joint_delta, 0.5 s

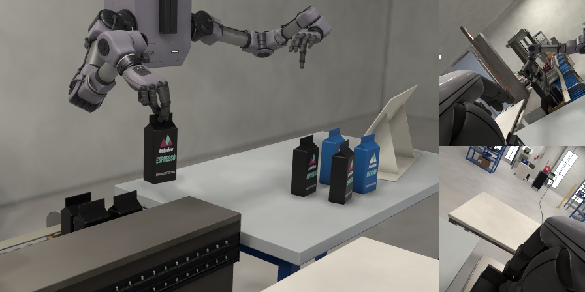R joints 40 40 87 45 -78 4, 636 -504 1068, 22 12 -97, 98 -5 21, 0, tips 15 40 124, 21 53 126, 5 52 125, -12 43 55, -28 40 51. L joints 23 73 106 138 -72 -53, 451 331 1154, 15 -55 -82, -21 79 -57, 96, tips 15 12 123, 26 -106 124, 5 -106 125, -16 -106 122, -40 -102 103. Torso joints 426. Base. Camera 1717 -1472 1354, -65 72 -24, 73 68 3

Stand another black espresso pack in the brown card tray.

R516652348724538316500t505534480i498477489m500483490r500500500l500500500 L501498500498499502500t500500500i500500500m500501500r500499500l500500500 B500500500
